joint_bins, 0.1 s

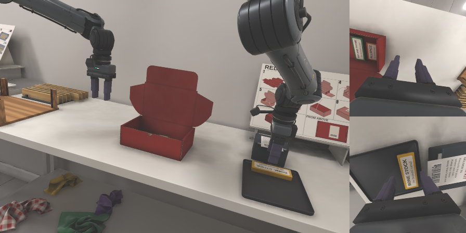R joints -29 9 27 92 -42 -55 108, 206 -429 78, 10 0 -100, 100 -1 10, 64. L joints -10 48 -43 119 -60 -61 114, 169 223 169, 0 0 -100, 0 100 0, 43. Torso joints 760. Base. Camera -574 -298 398, 91 27 -31, 31 -94 11

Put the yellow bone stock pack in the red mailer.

128 129 126 123 135 136 123 175 128 128 128 128 128 128 128 116 128 128 128 128
